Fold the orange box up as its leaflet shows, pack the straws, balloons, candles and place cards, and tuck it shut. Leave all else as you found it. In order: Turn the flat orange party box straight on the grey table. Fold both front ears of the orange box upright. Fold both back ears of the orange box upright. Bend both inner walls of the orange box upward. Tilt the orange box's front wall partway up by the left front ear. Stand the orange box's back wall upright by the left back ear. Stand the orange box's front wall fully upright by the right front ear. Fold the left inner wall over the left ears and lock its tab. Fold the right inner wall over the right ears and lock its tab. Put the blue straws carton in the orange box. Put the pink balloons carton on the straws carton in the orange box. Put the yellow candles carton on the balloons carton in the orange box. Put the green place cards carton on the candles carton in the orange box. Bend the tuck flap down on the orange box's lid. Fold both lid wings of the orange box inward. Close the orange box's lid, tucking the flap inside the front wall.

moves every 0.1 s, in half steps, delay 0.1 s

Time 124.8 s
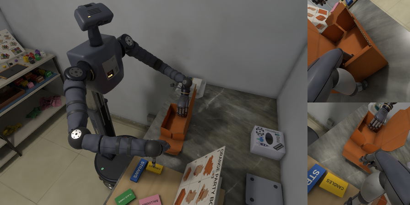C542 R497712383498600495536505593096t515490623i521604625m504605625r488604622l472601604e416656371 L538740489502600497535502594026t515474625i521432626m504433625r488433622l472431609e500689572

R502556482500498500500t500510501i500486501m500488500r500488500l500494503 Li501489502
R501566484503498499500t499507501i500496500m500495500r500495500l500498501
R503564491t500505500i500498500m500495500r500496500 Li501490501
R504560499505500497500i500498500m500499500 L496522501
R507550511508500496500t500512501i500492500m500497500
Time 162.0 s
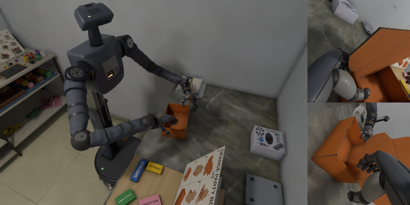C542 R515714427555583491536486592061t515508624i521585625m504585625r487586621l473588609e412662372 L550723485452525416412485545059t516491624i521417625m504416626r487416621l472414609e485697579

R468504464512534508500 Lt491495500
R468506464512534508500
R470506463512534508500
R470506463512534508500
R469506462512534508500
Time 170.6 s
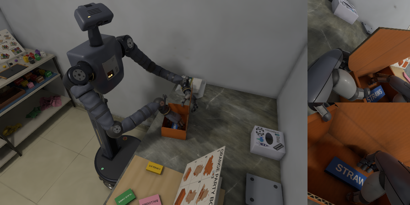C542 R527739459501600500597499477076t515501625i521592626m504592626r487591622l473591608e441692412 L550723485452525416412485545059t516490625i521417625m504416626r487416621l472414609e486697579

hold
hold
hold
R500494500
R500454500e513482487
R503410497e522468480 Lt492496498
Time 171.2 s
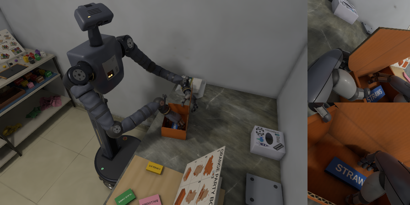C542 R527735459501600500597499477079t515500625i521593626m504594625r487594622l473591608e441690411 L550723485452525416412485545059t516490625i521417625m504416626r487416621l472414609e486697579

R501392490500502500500e522464478
R495400477499506502500
R485430444499514502500
R475462413499522502500
R470486395502526501500 Lt491496500
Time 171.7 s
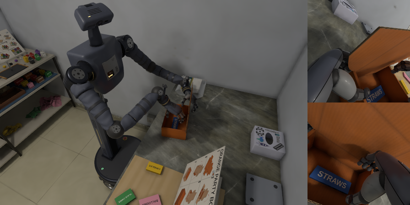C542 R523713447501600499594499467079t515500625i521593626m504594625r487594622l473591608e441684402 L550723485452525416412485545058t516490624i521417625m504416626r487416621l472414609e485697579

R469498392502526501500e449492445
R469504392499526502500
R471502391497528501500
R469504392500528500500
R469504392500526500500
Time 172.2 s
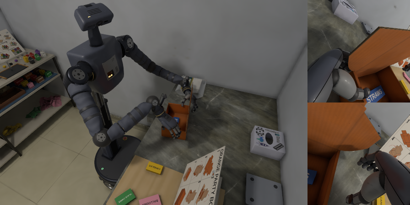C542 R515713418501600500583499445079t515500625i521593626m504594625r487594622l473591608e427682389 L550723485452525416412485545059t516490624i521417625m504416626r487416621l472414609e486697579

R467506392499526502500e448484461
R467508392499526502500e449480464
R468508394500528500500e451482471
R468508394500528500500
R468510394500526500500
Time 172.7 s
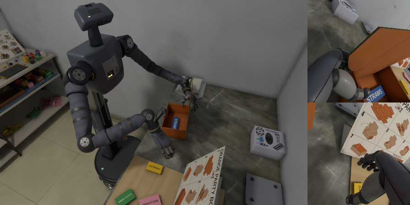C542 R505714389500600500567500425079t515500625i521593626m504594625r487594622l473591608e413678380 L550723485452525416412485545058t516490624i521417625m504416626r487416621l472414609e486697579

R466510394500526500500
R468510394498526499500
R468510394497526501500
R469510392499526502500e476480483
R467510392500526500500e478478484
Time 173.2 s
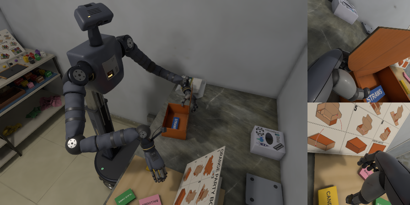C542 R496717360500600500547500412079t515500625i521593626m504594625r487594622l473591608e403674376 L550723485452525416412485545058t516490624i521417625m504416626r487416621l472414609e486697579

R468514394500526500500
R470524401500526500500
R477554425500520500500 Lt491497499
R484576452498512499500
R494558479
